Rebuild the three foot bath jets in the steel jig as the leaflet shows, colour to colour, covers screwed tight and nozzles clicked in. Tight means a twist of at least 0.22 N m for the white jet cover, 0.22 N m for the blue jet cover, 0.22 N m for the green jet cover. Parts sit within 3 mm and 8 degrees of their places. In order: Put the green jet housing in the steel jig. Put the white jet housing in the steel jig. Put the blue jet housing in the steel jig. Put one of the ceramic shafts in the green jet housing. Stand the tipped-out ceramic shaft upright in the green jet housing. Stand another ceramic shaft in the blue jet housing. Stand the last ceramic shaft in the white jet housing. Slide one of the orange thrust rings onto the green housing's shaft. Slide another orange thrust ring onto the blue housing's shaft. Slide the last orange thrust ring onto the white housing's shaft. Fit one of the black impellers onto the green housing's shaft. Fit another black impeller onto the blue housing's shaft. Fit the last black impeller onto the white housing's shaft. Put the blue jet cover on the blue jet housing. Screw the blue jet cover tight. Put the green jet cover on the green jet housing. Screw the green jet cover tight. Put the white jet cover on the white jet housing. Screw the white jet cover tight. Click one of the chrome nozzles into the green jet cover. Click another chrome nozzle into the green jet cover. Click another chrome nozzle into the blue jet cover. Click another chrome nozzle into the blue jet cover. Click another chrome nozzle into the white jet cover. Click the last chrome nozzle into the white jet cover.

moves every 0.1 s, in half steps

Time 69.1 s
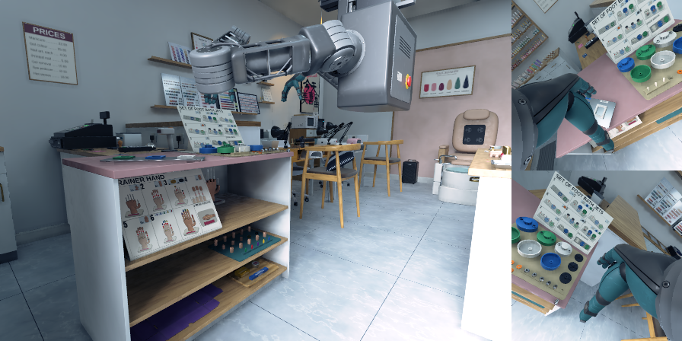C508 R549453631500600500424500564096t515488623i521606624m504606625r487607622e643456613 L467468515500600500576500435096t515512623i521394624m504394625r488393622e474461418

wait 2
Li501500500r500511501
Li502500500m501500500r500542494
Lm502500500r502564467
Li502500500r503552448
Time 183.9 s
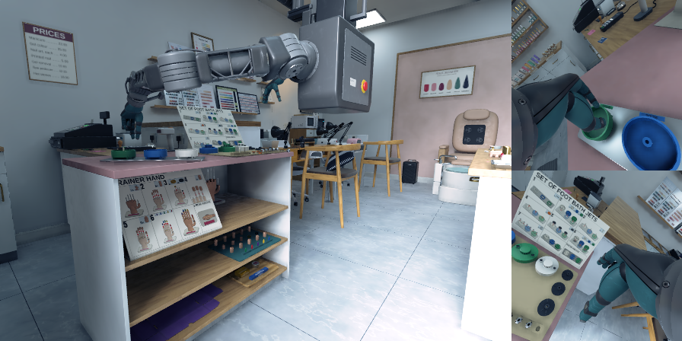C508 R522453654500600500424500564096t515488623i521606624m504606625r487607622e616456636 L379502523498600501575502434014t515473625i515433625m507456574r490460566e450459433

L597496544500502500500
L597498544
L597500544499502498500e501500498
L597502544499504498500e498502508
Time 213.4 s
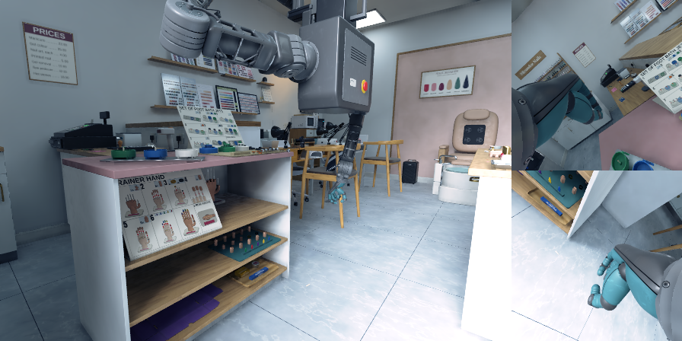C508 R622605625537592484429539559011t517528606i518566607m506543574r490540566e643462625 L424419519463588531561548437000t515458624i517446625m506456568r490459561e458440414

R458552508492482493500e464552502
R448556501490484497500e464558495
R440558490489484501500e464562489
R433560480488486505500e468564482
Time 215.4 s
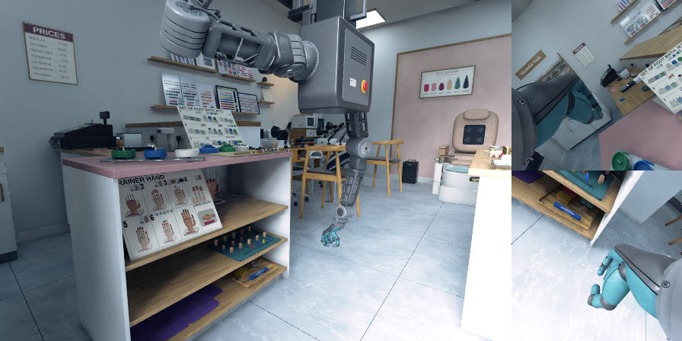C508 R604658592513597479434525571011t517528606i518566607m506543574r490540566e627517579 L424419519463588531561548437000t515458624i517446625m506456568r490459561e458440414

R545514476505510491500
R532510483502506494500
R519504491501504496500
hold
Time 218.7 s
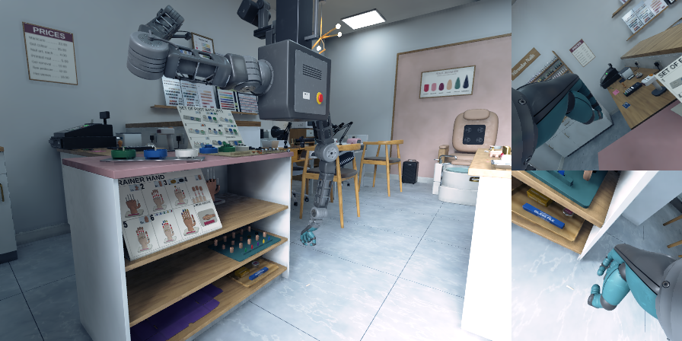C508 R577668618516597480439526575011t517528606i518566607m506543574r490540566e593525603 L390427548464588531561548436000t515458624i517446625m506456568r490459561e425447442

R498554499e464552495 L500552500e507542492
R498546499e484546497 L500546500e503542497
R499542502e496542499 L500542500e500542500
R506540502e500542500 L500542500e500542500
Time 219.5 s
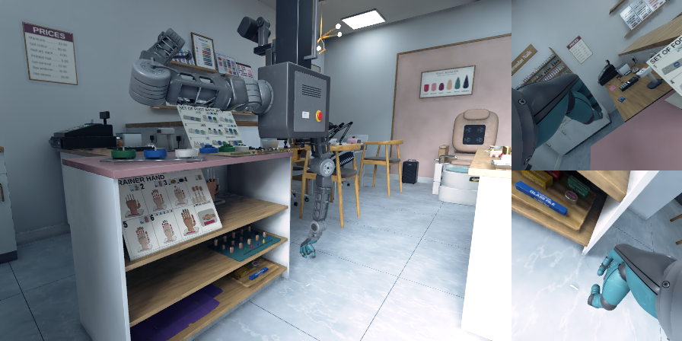C508 R577687618516597480439526575011t517528606i518566607m506543574r490540566e589545602 L390447548463588531561548436000t515458624i517446625m506456568r490459561e425465441

R500540500e504540501 L500538500e500540500
R502540501e506540502 L500540500e499542502
R500542500e498542499 L500542500e500542500
R500542500e496542499 L500542500e500542500
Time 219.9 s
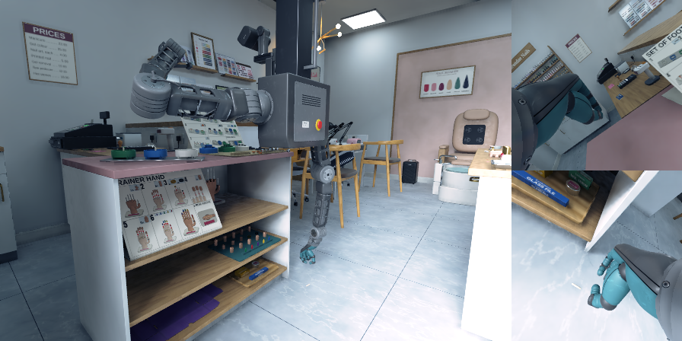C508 R577696618516597480439526575011t517528606i518566607m506543574r490540566e589554602 L391456548464588531561548436000t515458624i517446625m506456568r490459561e425474441

R498540499e504540501 L500540500e500542500
R500540500e504540501 L500540500e500542500
R502540501e506540502 L500540500e499542502
R500534500e526534504 L500534500e496542507
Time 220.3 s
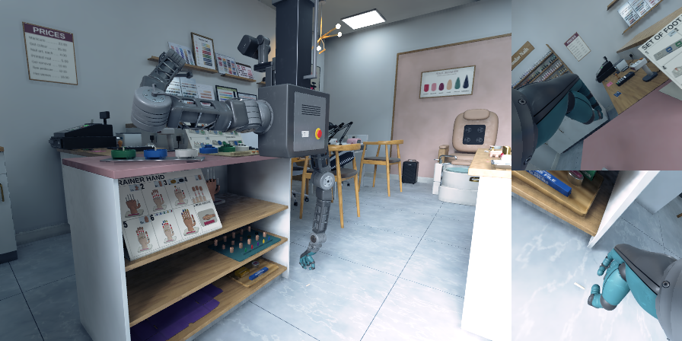C508 R577705618516597480439526575011t517528606i518566607m506543574r490540566e590562602 L390464548463588531561548436000t515458624i517446625m506456568r490459561e425483441

R500522500e537524503 L500522500e493536510
R501510502e520512502 L500510500e496520507
hold
R496500499 L500500500
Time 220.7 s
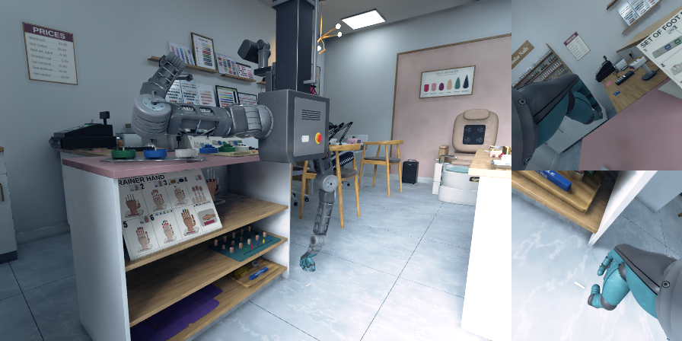C508 R578707618516597480439526575011t517528606i518566607m506543574r490540566e595566603 L390466548464588531561548436000t515458624i517446625m506456568r490459561e424488443

hold
hold
hold
R502506501e502506501 L500508500e501506498
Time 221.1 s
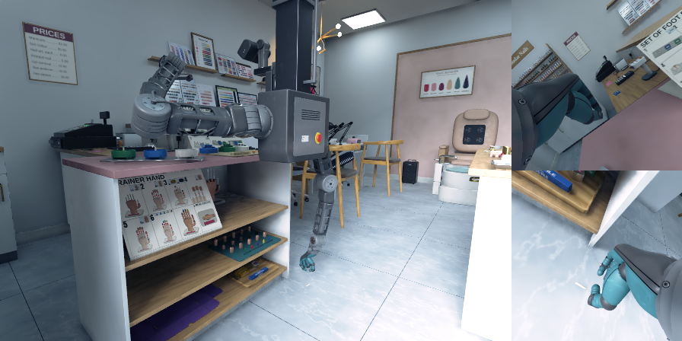C508 R577707618516597480439526575011t517528606i518566607m506543574r490540566e594566603 L391466548463588531561548436000t515458624i517446625m506456568r490459561e424488443

R500520500e502522501 L500522500e500520500
R498538499e492538500 L500536500e501534498
R500550500e475548499 L500548500e504540495
R500554500e466552496 L500552500e506542493
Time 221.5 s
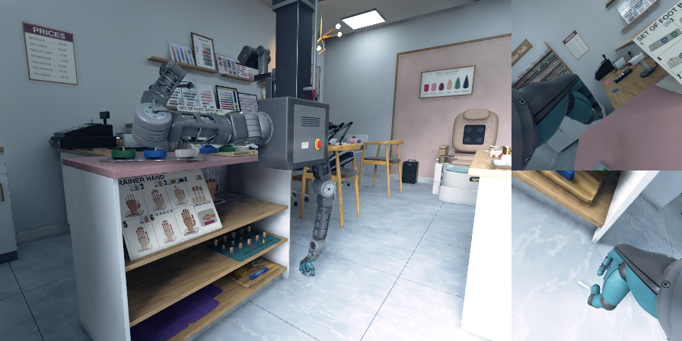C508 R577716618516597480439526575011t517528606i518566607m506543574r490540566e592573603 L391475548463588531561548436000t515458624i517446625m506456568r490459561e425494442

R500546500e484546497 L500546500e503542497
R500536500e512536502 L500536500e497540503
R504522501e539524503 L500522500e493536510
hold
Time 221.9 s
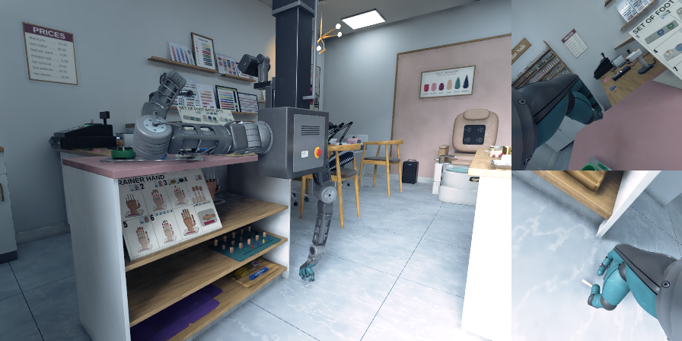C508 R577723618516597480439526575011t517528606i518566607m506543574r490540566e593581603 L390482548464588531561548436000t515458624i517446625m506456568r490459561e425503442

hold
hold
hold
hold
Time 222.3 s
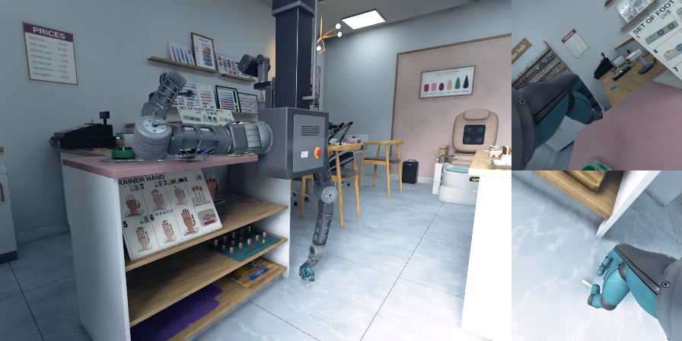C508 R577723618516597480439526575011t517528606i518566607m506543574r490540566e594581603 L390482548463588531561548436000t515458624i517446625m506456568r490459561e424503443

R499504496502498492500t500502500i500499500
R496506493502496486500t501508497i501493497m500500498r500500498
R491508487501494482500t500503499i500498499m500500499r500500499
R489506488503494482500t501508497i501493497m500500498r500500498
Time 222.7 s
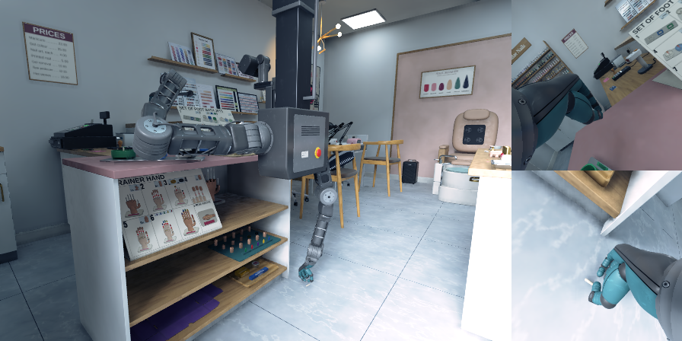C508 R576724616527595482440531573005t518533605i518562606m506543573r490540565e594582599 L390482548463588531561548436000t515458624i517446625m506456568r490459561e424503443

R493506489503494482500t500498501i500500501m500500501r500500501
R495506494502494486500t501505498i501493498m500500499r500500499
R499504496501496490500t500497502i500501502m500500502r500500501
R499502498t501505498i501494498m500500499r500500499
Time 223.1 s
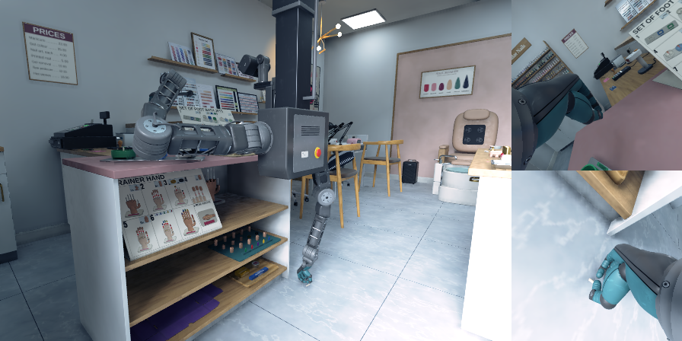C508 R575724615536592484440536572001t518535605i519558606m506543573r490540565e591583598 L390482548463588531561548436000t515458624i517446625m506456568r490459561e424503443

Rt499497502i499503502m500500502r500500501
Ri499503502r500500501
hold
hold
hold
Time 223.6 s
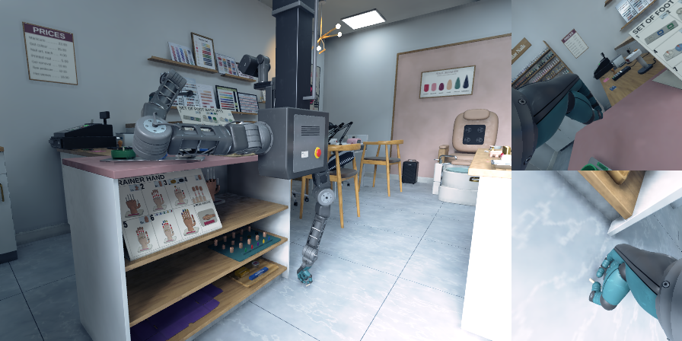C508 R575725615536592484440536572004t517533606i518561608m506543575r490540566e590583598 L390482548463588531561548436000t515458624i517446625m506456568r490459561e424503443

hold
R504506501498500499500
R508512502
R503514503499500498500
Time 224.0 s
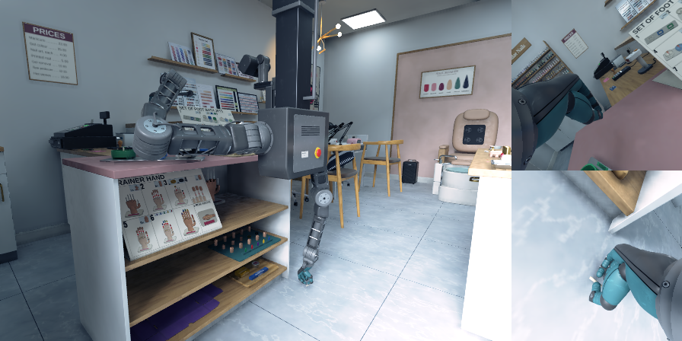C508 R577726615536592483440537572004t517533606i518561608m506543575r490540566e587584598 L391482548463588531561548436000t515458624i517446625m506456568r490459561e424503443

R502510501
R500506500
R501504496498500499500
hold
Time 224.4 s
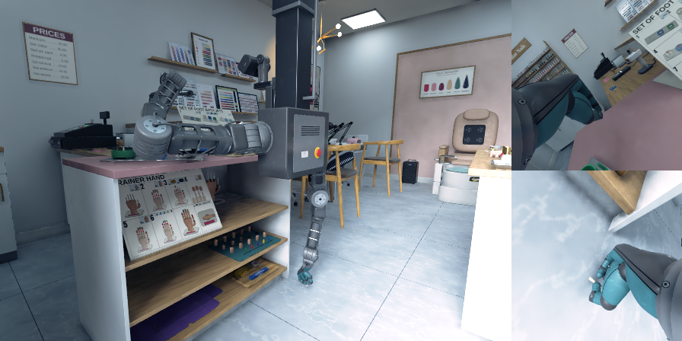C508 R576727616536592483441537572003t517533606i519558606m506543575r490540566e582585597 L390482548463588531561548436000t515458624i517446625m506456568r490459561e424503443

Ri499504502
Ri499505503
hold
Ri499506503
Ri499506503
hold
Ri498507503
Ri498507504
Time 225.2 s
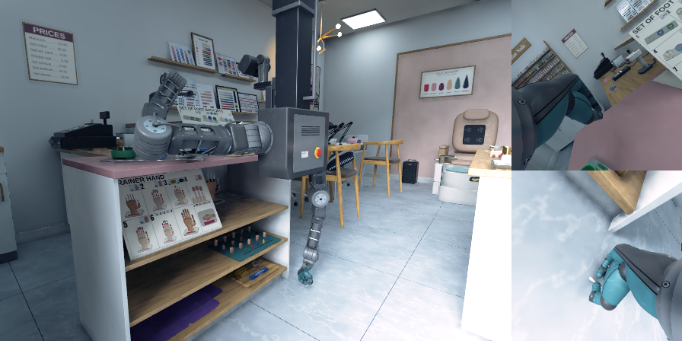C508 R576727615536592483440536572003t517533606i518559607m506543575r490540566e583585597 L391482548463588531561548436000t515458624i517446625m506456568r490459561e424503443

R504502495506500502500
R504502495510500507500i498507504
R503502497507500506500i499507503
R500502500
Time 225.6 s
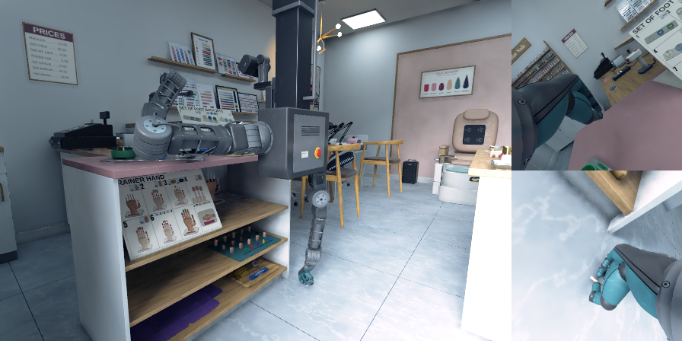C508 R577727615532594488439530573005t517533606i518562609m506543575r490540566e582585596 L391482548463588531561548436000t515458624i517446625m506456568r490459561e424503443

hold
Ri499505502
hold
Ri499504502
Rt500505500i500497501
Ri500495500
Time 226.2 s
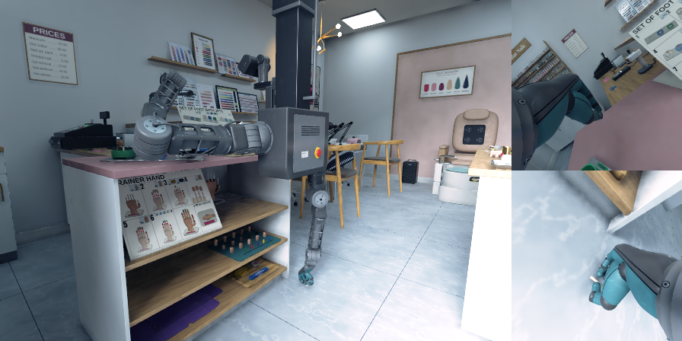C508 R577727615532594488439530573004t517533606i518561608m506543575r490540566e581585596 L391482548463588531561548436000t515458624i517446625m506456568r490459561e424503443

Ri501495499
Ri501494499
Ri501494499
hold
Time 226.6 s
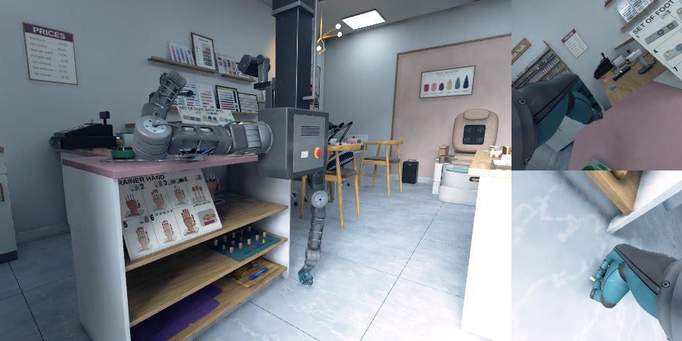C508 R577727615532594488439530573000t517538606i519555608m506543575r490540566e581585596 L390482548463588531561548436000t515458624i517446625m506456568r490459561e424503443

Rt500502500i500496500
Rt500503500
Rt500504500
Rt500504500
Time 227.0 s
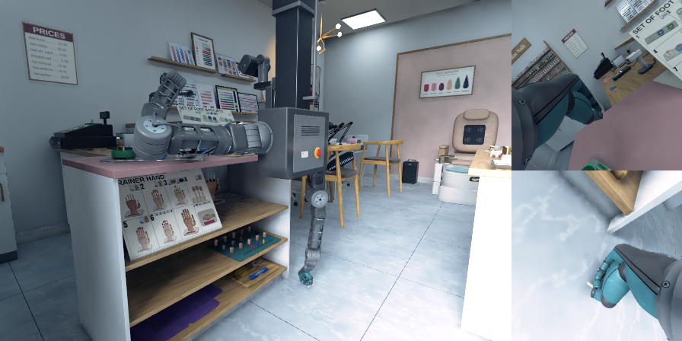C508 R577727615533594488439530573000t517540607i519552608m506543575r490540566e581585596 L390482548463588531561548436000t515458624i517446625m506456568r490459561e424503443

Rt501501499i501497498m500500499r500500499
Rt501502498m500500497r500500497
hold
R499500498m500500497r500500497
